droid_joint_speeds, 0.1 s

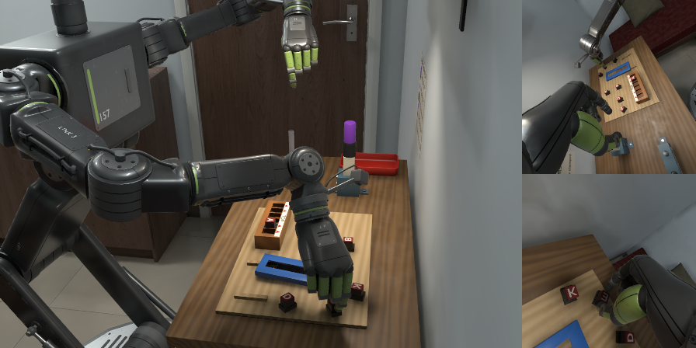R joints 76 22 -86 67 -138 89 -81, 632 -198 41, 0 0 -100, 63 -78 0, 10, tips 15 29 124, 15 65 126, 6 44 74, -10 40 66, -21 39 59. L joints 107 64 -86 106 119 -74 -26, 427 217 283, 0 1 -100, -34 94 1, 20, tips 15 -22 124, 15 -71 125, 7 -43 74, -10 -40 66, -21 -39 60. Torso joints 407. Base. Camera 807 -883 625, -35 82 -44, 93 37 -5

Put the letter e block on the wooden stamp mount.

[-0.03, -0.02, -0.02, -0.07, -0.01, -0.06, -0.01, 0.96, 0.000, 0.011, 0.000, 0.000, -0.023, 0.001, 0.000, 0.000, 0.000, 0.000, 0.000, 0.000, 0.000, 0.000, 0.000, 0.00, 0.00, 0.00, 0.00, 0.00, 0.00, 0.00, 0.80, 0.000, 0.000, 0.000, 0.000, 0.000, 0.000, 0.000, 0.000, 0.000, 0.000, 0.000, 0.000, 0.000, 0.000, 0.000, 0.000, 0.000, 0.000, 0.00]
